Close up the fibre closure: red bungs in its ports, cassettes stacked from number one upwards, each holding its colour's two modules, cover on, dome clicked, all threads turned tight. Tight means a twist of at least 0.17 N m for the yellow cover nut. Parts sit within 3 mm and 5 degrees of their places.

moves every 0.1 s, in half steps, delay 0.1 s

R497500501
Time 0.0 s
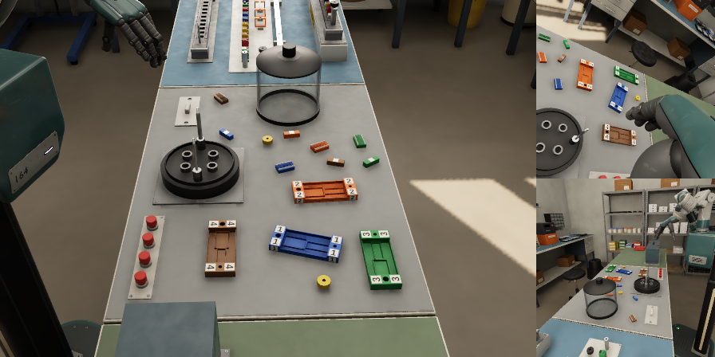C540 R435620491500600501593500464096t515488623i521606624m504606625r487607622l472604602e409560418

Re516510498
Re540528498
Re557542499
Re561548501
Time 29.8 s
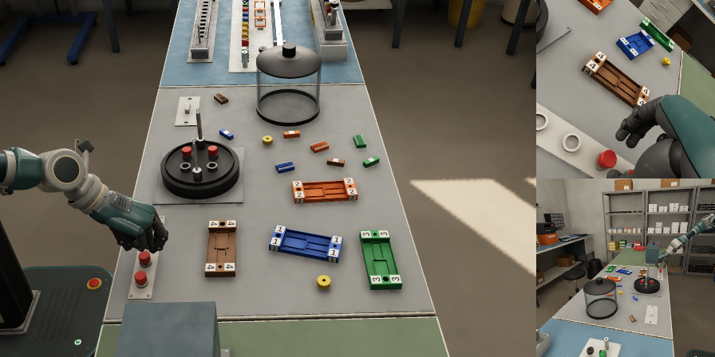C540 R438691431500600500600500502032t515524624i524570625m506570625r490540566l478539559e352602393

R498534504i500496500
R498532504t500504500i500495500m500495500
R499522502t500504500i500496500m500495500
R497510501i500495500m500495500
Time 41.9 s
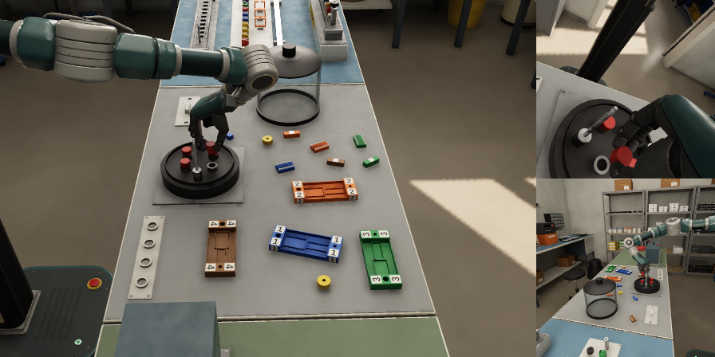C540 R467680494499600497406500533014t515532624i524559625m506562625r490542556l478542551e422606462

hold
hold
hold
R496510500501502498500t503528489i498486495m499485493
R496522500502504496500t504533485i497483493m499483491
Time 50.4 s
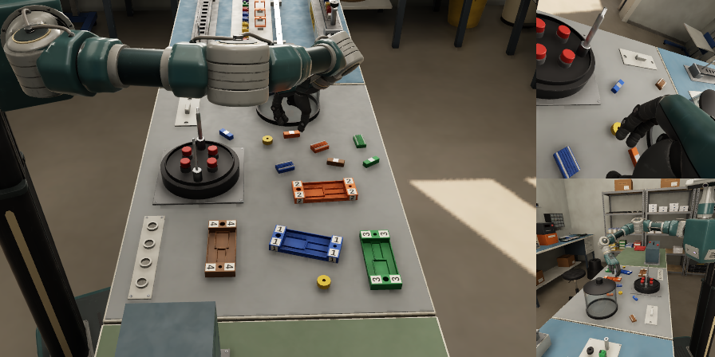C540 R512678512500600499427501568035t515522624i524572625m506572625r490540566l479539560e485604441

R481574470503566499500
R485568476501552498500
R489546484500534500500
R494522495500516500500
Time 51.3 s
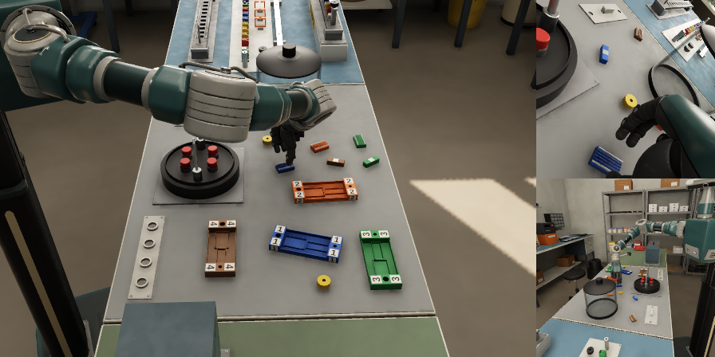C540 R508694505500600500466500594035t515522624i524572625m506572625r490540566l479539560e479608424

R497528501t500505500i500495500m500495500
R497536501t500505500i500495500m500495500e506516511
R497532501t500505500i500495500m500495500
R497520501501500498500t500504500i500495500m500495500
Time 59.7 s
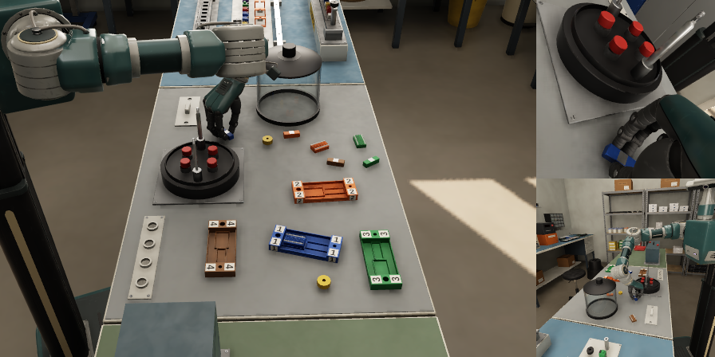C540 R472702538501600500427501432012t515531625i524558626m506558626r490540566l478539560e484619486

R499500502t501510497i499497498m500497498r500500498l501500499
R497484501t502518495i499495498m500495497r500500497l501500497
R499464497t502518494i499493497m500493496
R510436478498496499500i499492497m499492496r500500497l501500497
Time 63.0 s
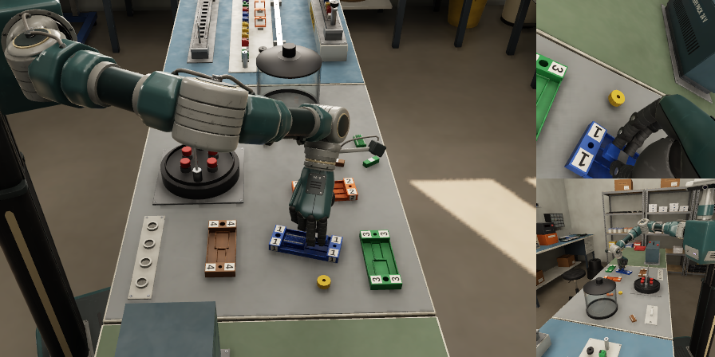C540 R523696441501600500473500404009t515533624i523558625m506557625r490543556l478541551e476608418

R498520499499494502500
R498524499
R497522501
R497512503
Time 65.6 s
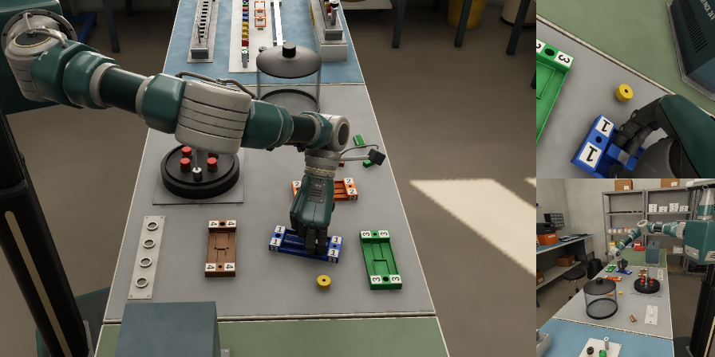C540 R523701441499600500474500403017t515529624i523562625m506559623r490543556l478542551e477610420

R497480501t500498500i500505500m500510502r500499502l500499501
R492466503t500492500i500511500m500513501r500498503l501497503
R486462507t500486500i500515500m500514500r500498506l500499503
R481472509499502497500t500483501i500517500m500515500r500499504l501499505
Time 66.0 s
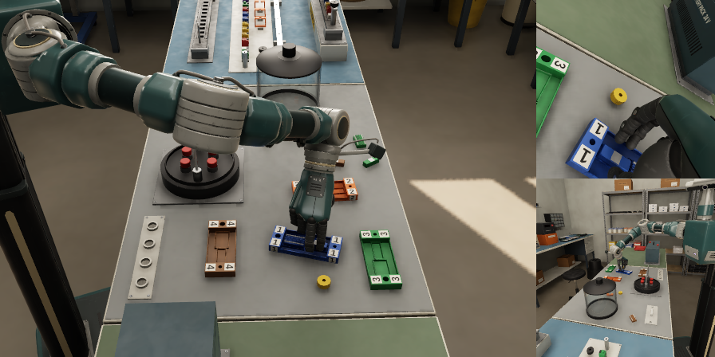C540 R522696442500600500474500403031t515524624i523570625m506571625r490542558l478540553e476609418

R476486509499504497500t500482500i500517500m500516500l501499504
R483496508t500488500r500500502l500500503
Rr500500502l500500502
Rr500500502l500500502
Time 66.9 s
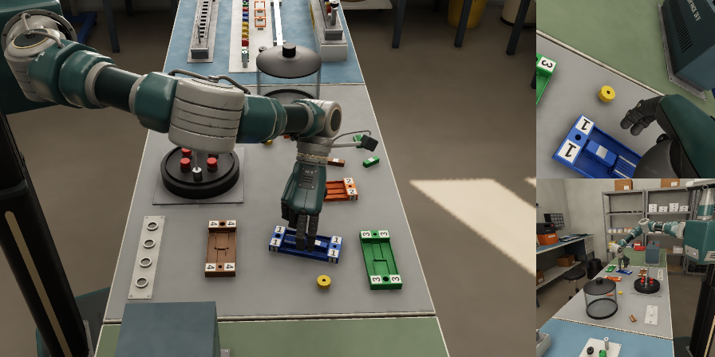C540 R519694443501600499473500404070t515504624i523589625m506589625r490541565l478539559e475607416

R497536501t500506500
R497532503t500505500i500495500m500495500
R497520501t500505500i500495500m500495500
R496508500t500504500i500495500m500495500
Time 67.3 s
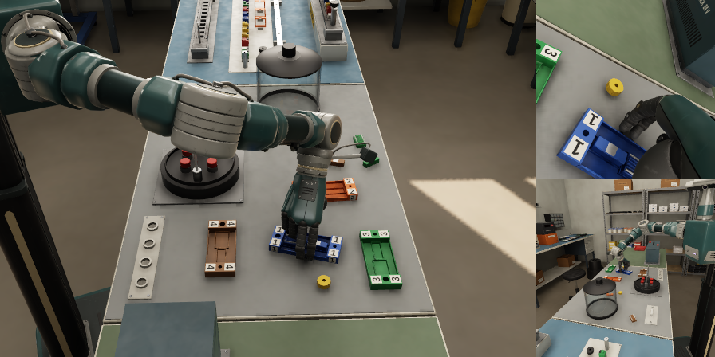C540 R519701442500600500473500404059t515510624i523584625m506584625r490540566l479539560e476610418

R497502501t501500500i501500500m501500500
Rt501508500i500497500m500497500r500500499l500500499
Rt501517498i500493499m500493499r500500497l500500497
R497498501t501523497i499489499m500490498
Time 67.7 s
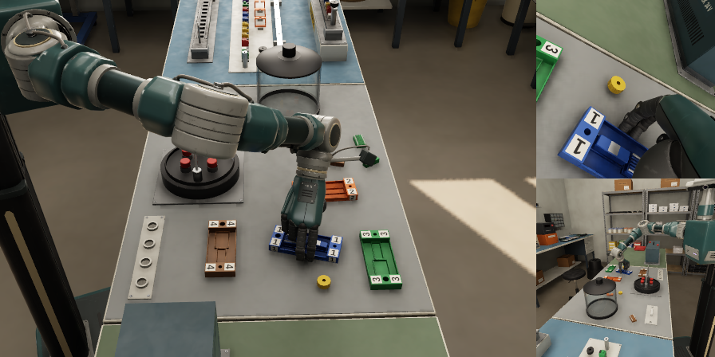C540 R519702442500600500473500404056t515511624i524582625m506582625r490540566l479539560e476611418

R497484501r500500497l501500497
R494462504501502498500t501522497i499488499m500488498r500500497l501501498
R478428519501512498500l501501498e490468487
R457400538500524500500r500500497l500500498e493458492
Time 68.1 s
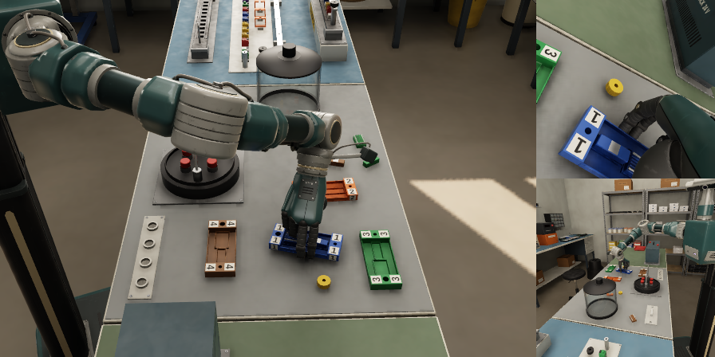C540 R519698442501600500472500404053t515514624i524581625m506581625r490540562l479540556e476609417

R432382564500540500500
R413380582500552500500t502523496r500501497l500500498
R403386590499560502500
R399400593499562502500e504470515
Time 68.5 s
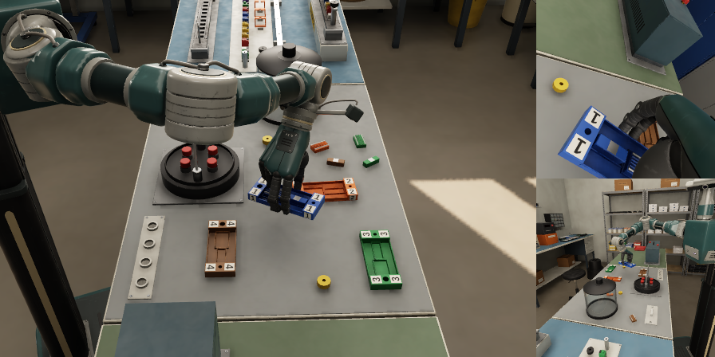C540 R506676454502600501448501414053t515513624i524581625m506581625r490540559l479540554e474601415

R397432594501562503500r499501498l500501498e505472518
R396462596501562503500
R396484596501564503500
R398494595501564503500r500502499l500501499
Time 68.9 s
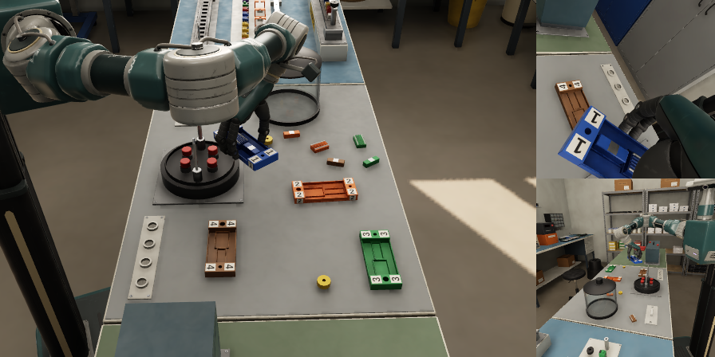C540 R485661473502600500417501445053t515513624i524581625m506581625r490541557l478541551e475595419

R400500591501562503500
R406500587501556503500e510494517
R426500568502544501500e506490516
R452498544502530501500
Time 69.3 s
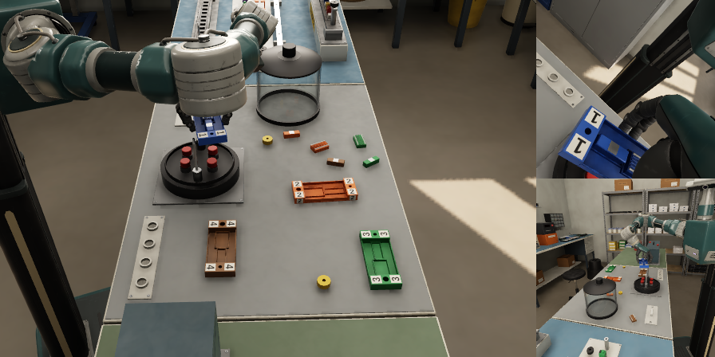C540 R465660492501600499401501485053t515513624i524581625m506581625r490543556l478542551e477594423

R475500522
R491500509502506501500
R497500503
hold
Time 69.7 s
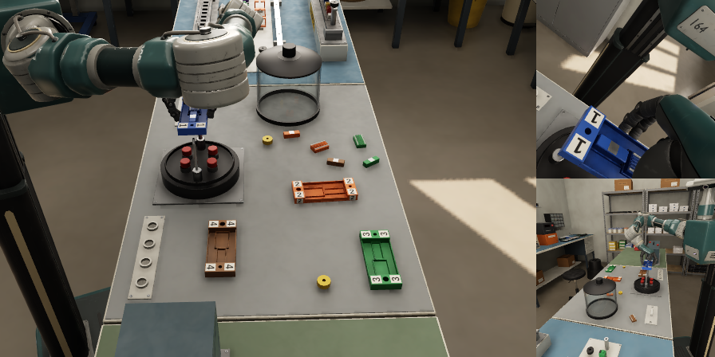C540 R459660498501600500400501498053t515513624i524581625m506581625r490543556l478542551e478593425

hold
R497508503502500501500
R497516503504500502500
R497526501
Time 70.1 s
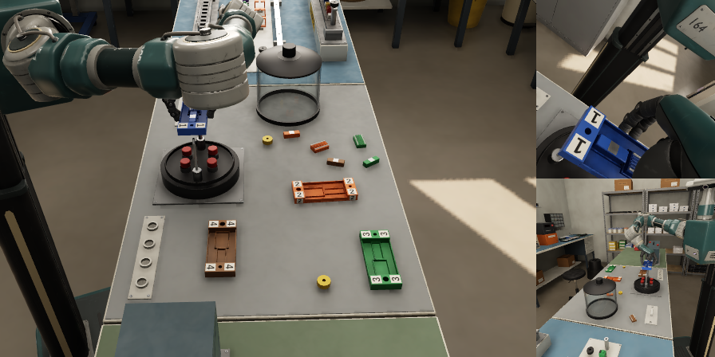C540 R459661498500600500400500499053t515513624i524581625m506581625r490543556l478542551e478594425

R497530501
R497536501
R497542503
R497552503
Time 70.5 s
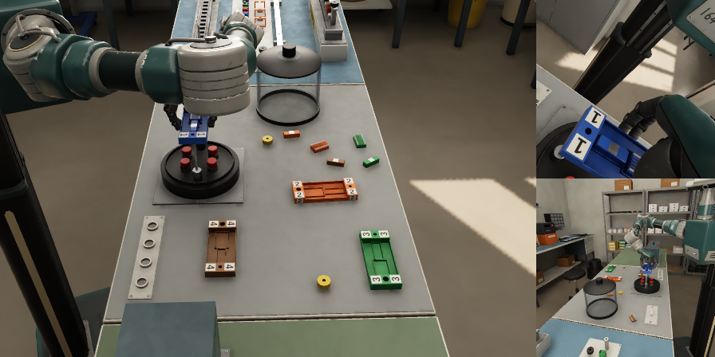C540 R459667498500600501400500499053t515513624i524581625m506581625r490543556l478542551e479597425

R497558501
R497560501
R496556500
R496542500
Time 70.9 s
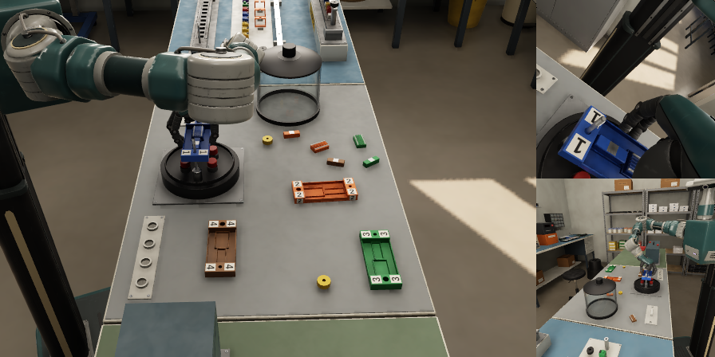C540 R459679498500600501400500499053t515513624i524581625m506581625r490543556l478542551e480603427

R497526501
R497512501
hold
hold
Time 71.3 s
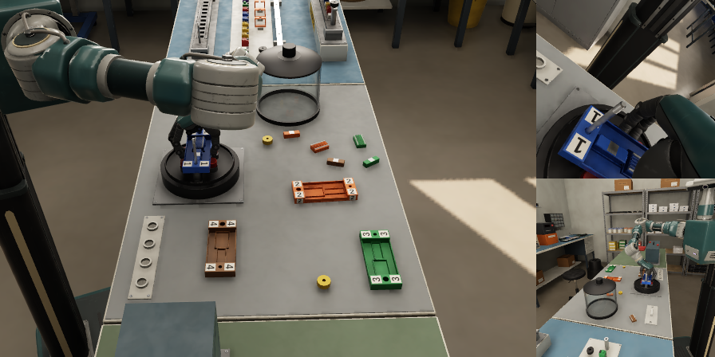C540 R459686498500600501400500499053t515513624i524581625m506581625r490543556l478542551e481606428

Rt501512499i499494500m500495499
Rt500499500i500499500m500499500
Ri500501500m500501500
Rt500499500i500502500m500502500
Rt500499500i500503500m500503500
Rt500498500i500503500m500503500
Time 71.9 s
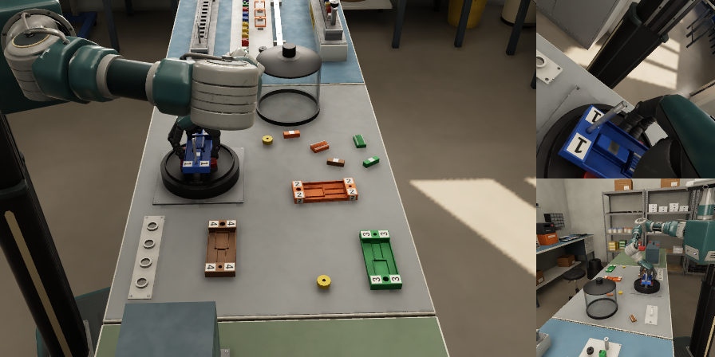C540 R459686498500600501400500499057t515511624i524583626m506583625r490543556l478542551e481606428

Rt500495500i500505500m500505500r500498504l500499503
Rt500496500i500506500m500503500r500499504
Ri500502500r500498507l501498506
Rl500499503
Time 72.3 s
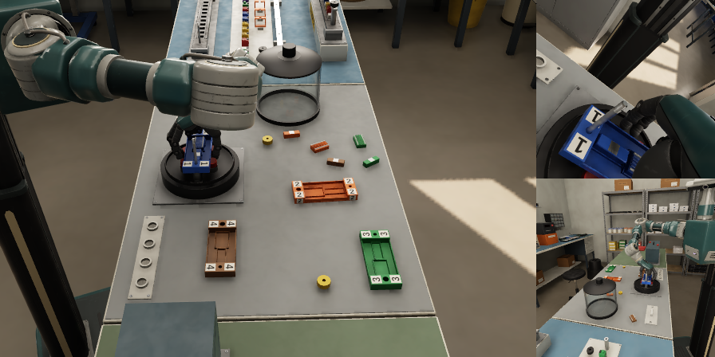C540 R459686498500600501400500499066t515507624i524588626m507587625r490542559l478541553e481606428

R497490501r500500504l501498503e499488502
R497476501r500500502l501499503e497480497
R505462504500504500500t500506500i500495500m500494500r500500503e494482493
R519454511500510500500t500511500i500490500m500489500l500500502
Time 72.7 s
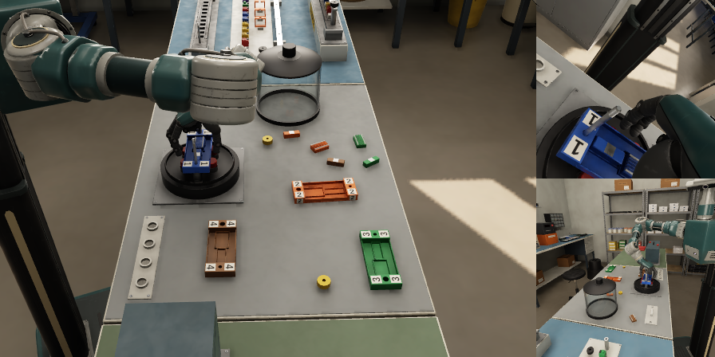C540 R459683498500600501400500499066t515506624i524587626m507587625r490541564l479539558e481604428

R548460519498522499500t500511500i500489500m500488500
R582478532498538499500t500511500i500489500m500495500
R606494543500548500500t500503500i500495500m500495500
R617500546500554500500t500503500i500496500
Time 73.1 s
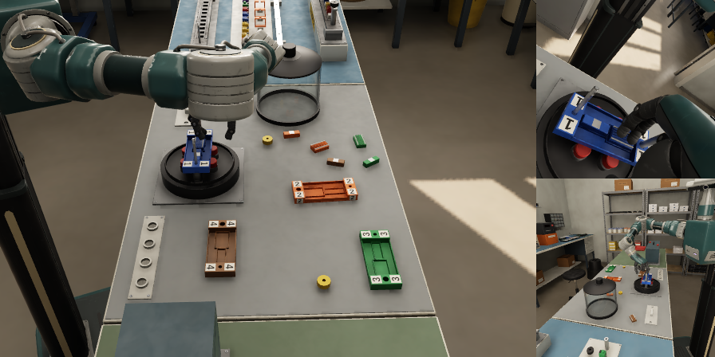C540 R472676503500600501402500520041t515519625i524574626m506576625r490541566l478539559e480601428

R619500547498556499500m500498500
R619500547498556499500t500508499i500494499m500496499r500500498l501501499e517508540
R620508549500556500500t500502500i500499500m500498500r500499500l501500500e518512548
R620520549501556498500i500501500m500499500e519520555
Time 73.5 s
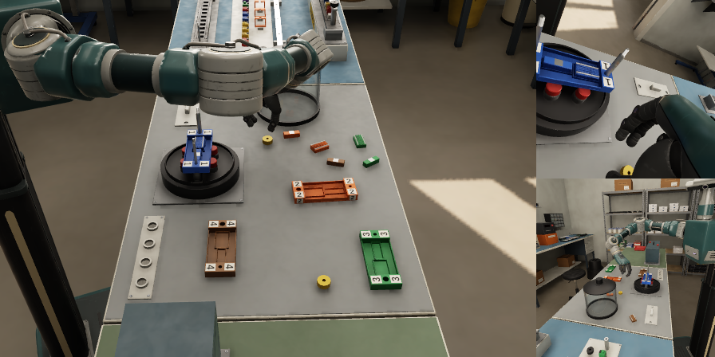C540 R498676512499600500417499556032t515524624i524569625m506571625r490541565l479539559e483603434

R619542547499556497500m500501500r500500501l500500501
R616566545499554497500m500501500
R595572538499544497500t500499500
R565556527499530497500
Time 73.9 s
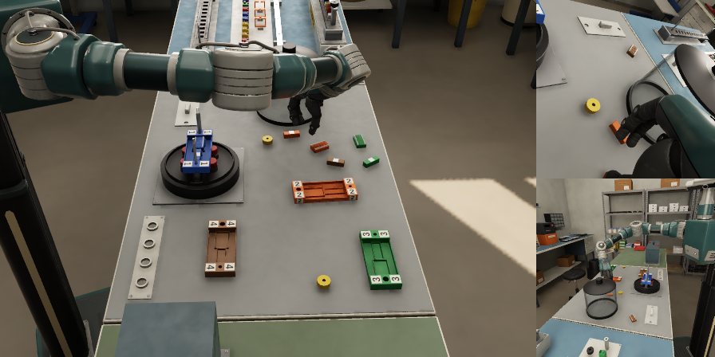C540 R523687522498600500446499584034t515522625i524572625m506572625r490540566l479539560e487610447

R534532517499518497500
R512514508
R499504502501502498500
hold
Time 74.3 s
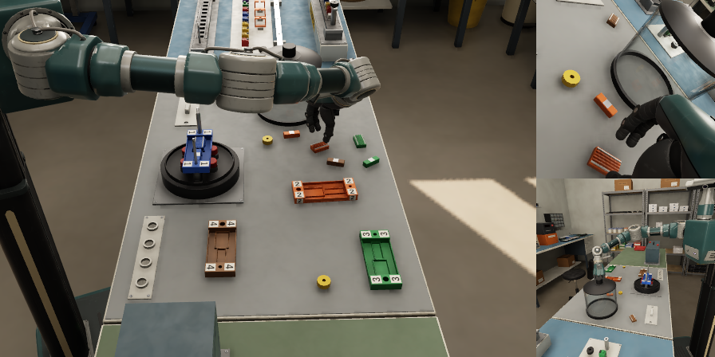C540 R530693525499600499455500589035t515522625i524572625m506572625r490540566l479539560e488616455

hold
R497506501499500497500
R498516499t500503500i500497500m500498500
R496530500t500506500i500495500m500495500
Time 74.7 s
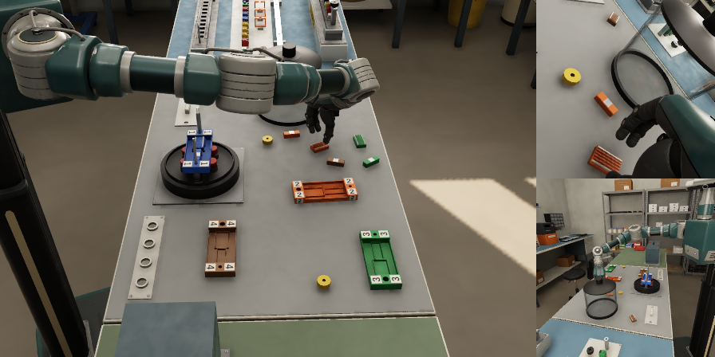C540 R530694525500600500455500590035t515522625i524572625m506572625r490540566l479539560e488617454

R497538501i500495500
R497534503t500505500i500495500m500495500
R497522501t500505500i500495500m500495500
R496510500t500505500i500495500m500495500
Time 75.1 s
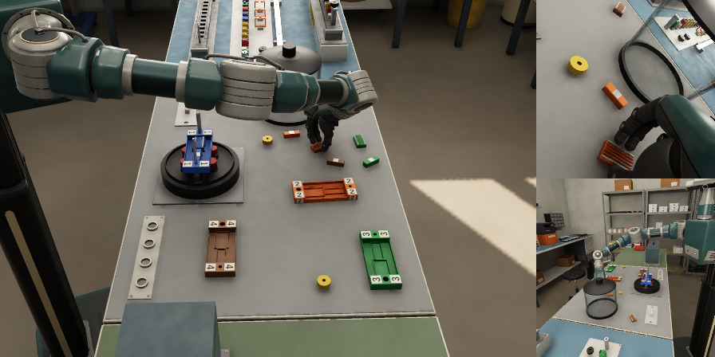C540 R530701525500600500455500590023t515528625i524565625m506566625r490540566l479539560e487621456

Rt500501500i500499500m500499500
Rt501508498i499497499m500498499r500500499l500500499
Rt501515495i499494497m499495497r500500497l500500497
R497500501t502518494i499492497m499492497l501500497
R497488501r500500497
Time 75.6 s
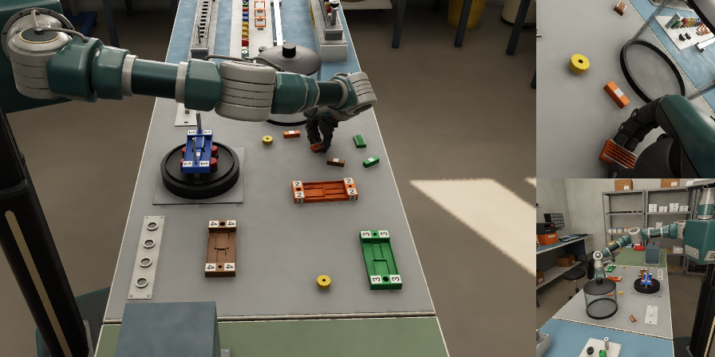C540 R530702525500600500455500590020t515529625i524564625m506565625r490540565l479539559e487622456

R496472498i499490498m500492497r500500497l501501497
R494452484501504498500
R490442465500508500500t501516495m500491497r500500497l500500498
R487454435500516500500r500500497l500500498
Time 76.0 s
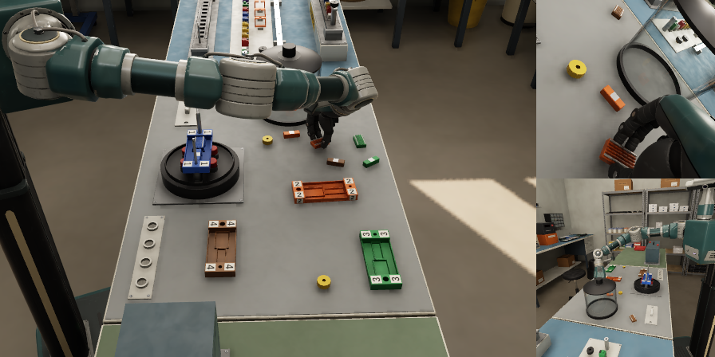C540 R530697524501600500456501590019t515530624i524564626m506564625r490540561l479540555e488618453

R483476411500524500500
R479492394502530501500i498491497r500501497l500501498
R479498390502532501500
R478506392499530502500
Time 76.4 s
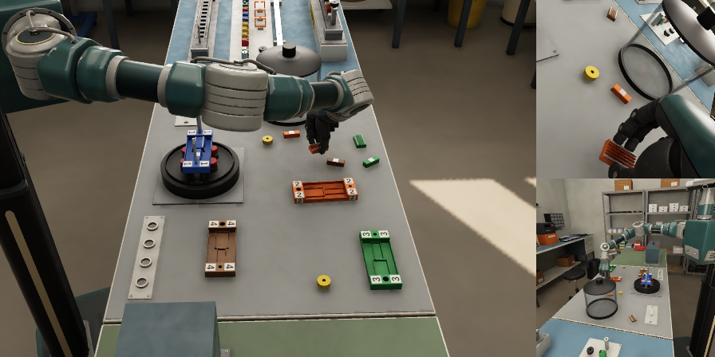C540 R527690506501600500471500596019t515530624i524563626m507564625r490540558l479540553e483611432

R480514403499526502500t502517495m499492497r499501499l500501499e455494423
R485522430499520502500e468502449
R491524457500512500500e482508472
R496516480498506499500r500502499
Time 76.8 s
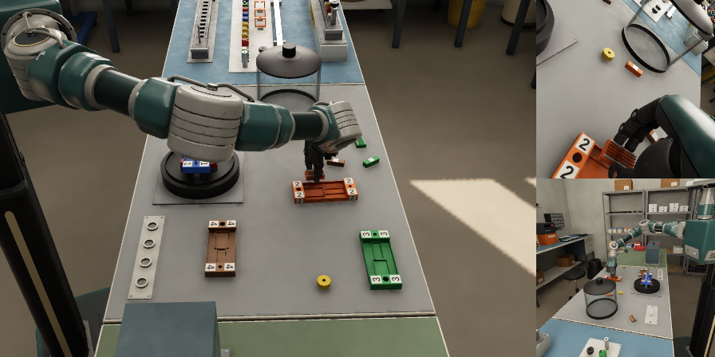C540 R524693486500600501490499600019t515530624i524563625m506564625r490542557l478542551e474610415

hold
hold
hold
R496508498502498501500
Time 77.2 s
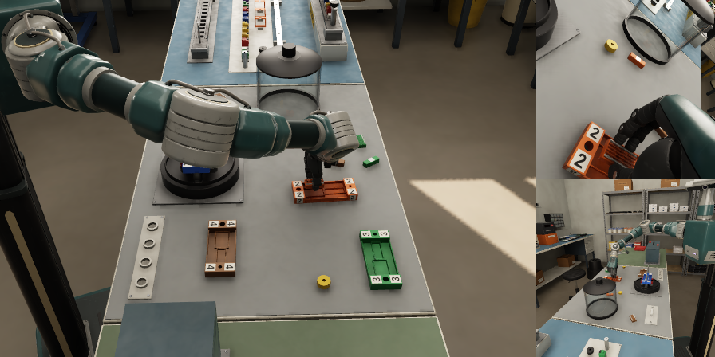C540 R524695483500600500493500600019t515530624i524563625m506564625r490543556l478542551e473610413

R496518498501498503500
R498524499
R497522501500500500500
R497514501
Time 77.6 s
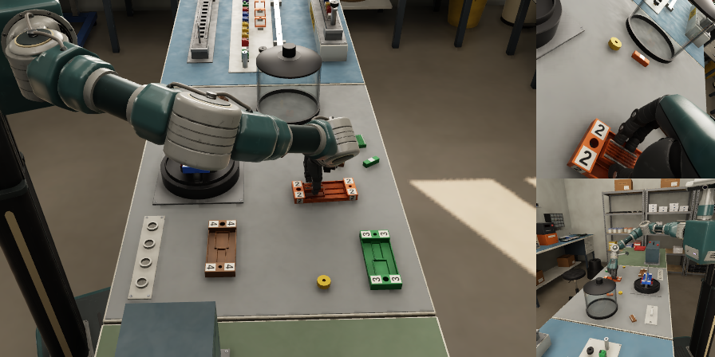C540 R524699483499600500492500600019t515530624i524563625m506564625r490543556l478542551e474612414

hold
hold
Rt500509498i499495499m500496499
Rt500499500i500499500m500499500
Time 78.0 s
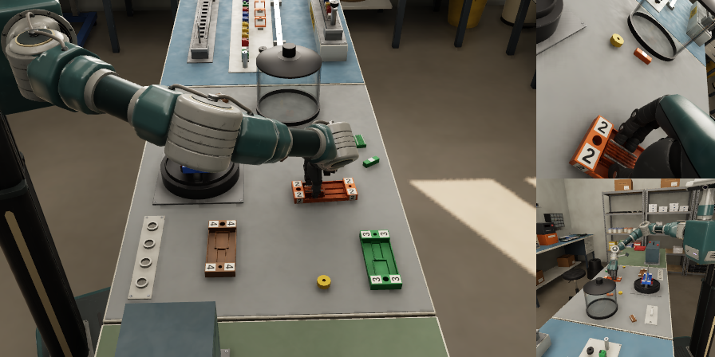C540 R524700483499600501492499600019t515530624i524563625m506564625r490543556l478542551e474613414

Ri500501500m500501500
Rt500499500i500502500m500502500
Rt500499500i500503500m500503500
Rt500498500
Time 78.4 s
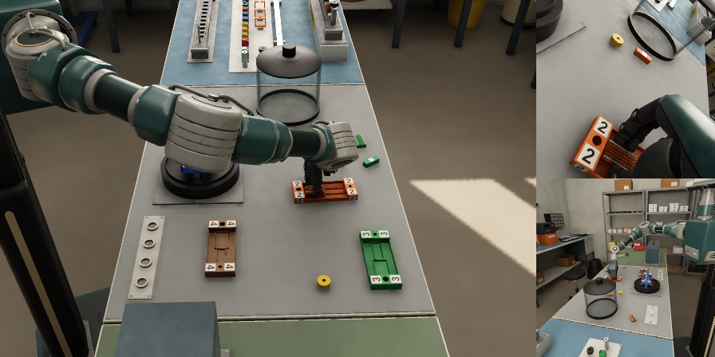C540 R524701483499600501492499600022t515527625i524565626m506564625r490543556l478542551e474613414

Rm500504501
Rt500497500i500501500
R497490501m500504501
R497476501t500496500m500505501
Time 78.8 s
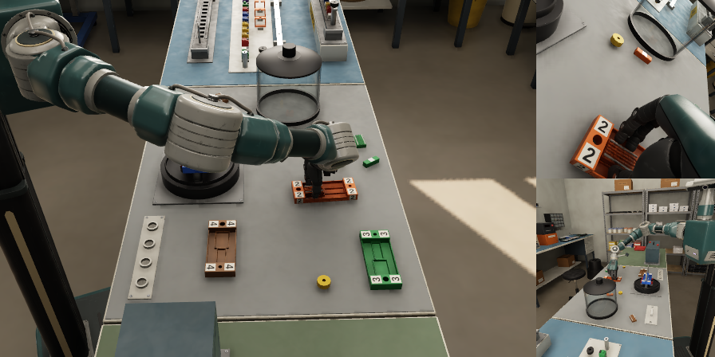C540 R524701483499600501492499600023t515528624i523566626m506565624r490543556l478542551e474613414

R496464509t500492500i500506500m500509501r500499502l500499501
R491462525500498500500t500490500i500511500m500510500r500498503l501498503
R487470553t500486500i500515500m500513500r500498507l501498505
R479484587500496500500t500484500i500517500m500515500r500500504
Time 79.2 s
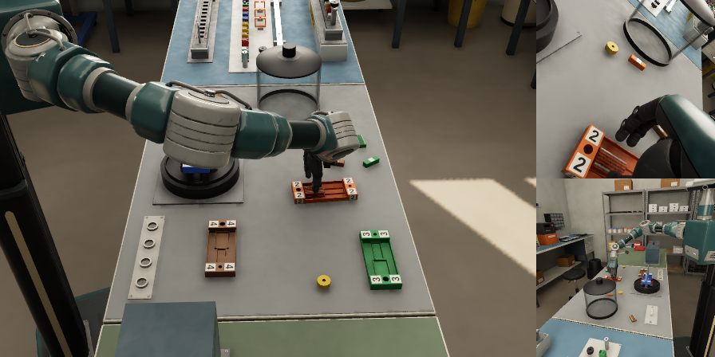C540 R523695485499600501492499600038t515520624i523572626m506574626r490542558l478541552e474610414

R474494613498494499500t500486500i500514500m500513500r500499503
R471498625499494497500r500500502l500500502
R470498627501494498500
R469498622501494498500r500500502l500500502
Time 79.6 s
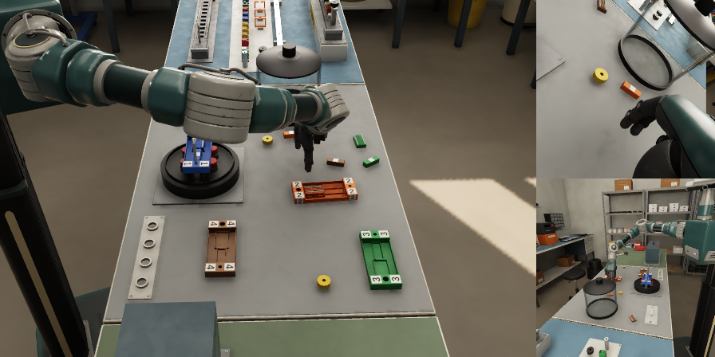C540 R519693506499600500488500599072t515503624i524590626m506590626r490541563l479539557e480608426

R474498602501494498500r500500502l500500502
R482498571
R489498539r500499501
R493498515500500500500r500499501
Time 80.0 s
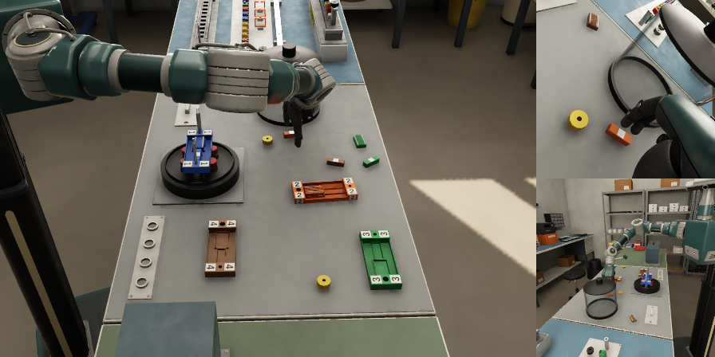C540 R514693528500600500484500599074t515502624i524591626m506591625r490541565l478539559e486607441

hold
hold
R497508507
R496518514
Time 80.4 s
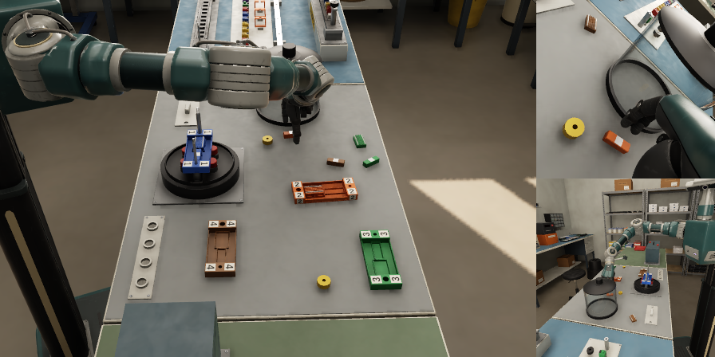C540 R513693529500600500484500599074t515502624i524591626m506591625r490540566l478539559e486607442

R494530513
R498538505t500504500i500499500m500497500
R497534501t500509500i500493500m500492500
R497522501t500513500i500490500m500488500
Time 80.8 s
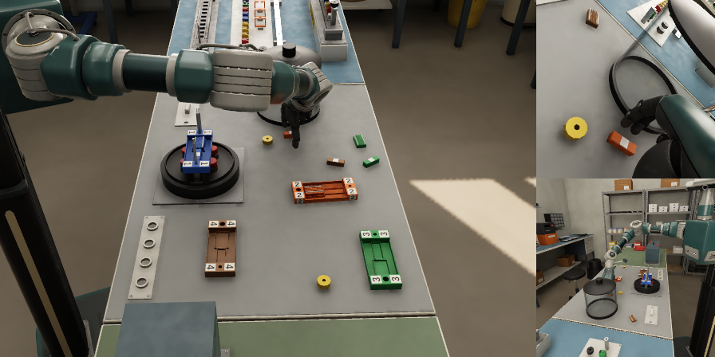C540 R513699531500600500484500599073t515503624i524591626m506591625r490540566l478539559e487611445

Rt500512500i500490500m500488500
R496502500t500509500i500489500m500495500
Rt500503500i500495500m500495500
Rt500502500i500494500m500495500
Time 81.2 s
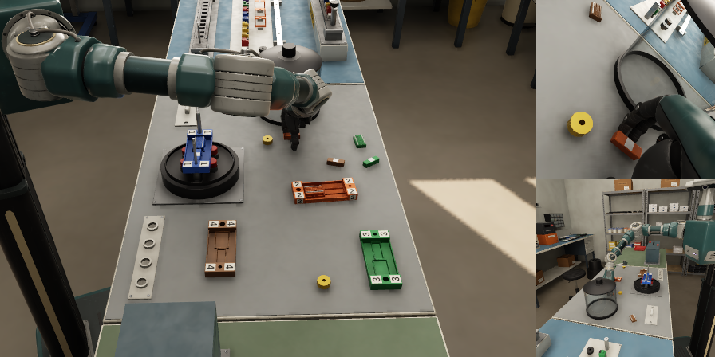C540 R513702532500600500484500599047t515517624i524579626m506578626r490540566l478539559e487613446

Rt500503500i500494500m500495500
Ri500494500m500495500
Rt500504500i500493500m500495500
Rt500504500i500493500m500495500
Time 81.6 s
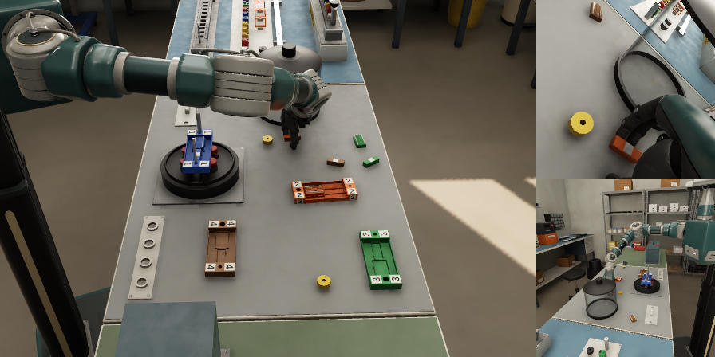C540 R513702531500600500484500599038t515520624i524572626m506572626r490540566l478539559e487613446

Rt500504500i500493500m500495500
Rt500504500i500492499m500495500
Rt500504500i500492499m500495500
Rt500504500i500493500m500494500
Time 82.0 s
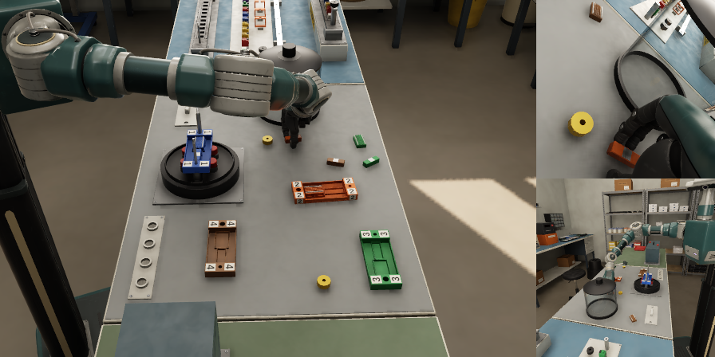C540 R513702531500600500484500599026t515524624i524564626m506566626r490540566l478539559e487613446

Rt500505500i500495500m500495500
Rt500505500i500495500m500494500
Rt500505500i500494500m500494500
Rt500506500i500494500m500494500
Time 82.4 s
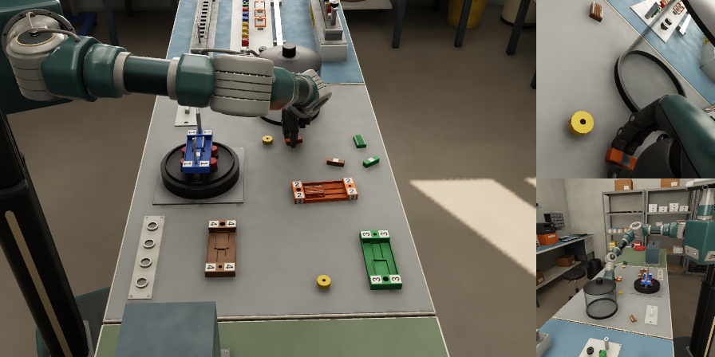C540 R513702531500600500484500599014t515529625i524557626m506559626r490540566l478539559e487613446

Rt500503499i500498499m500499499
Rt500509497i499497498m500497498r500500499l501500499
R497502501t501516495i498494497m500494496r500500497l501500497
Rt502519494i497492497m500492496
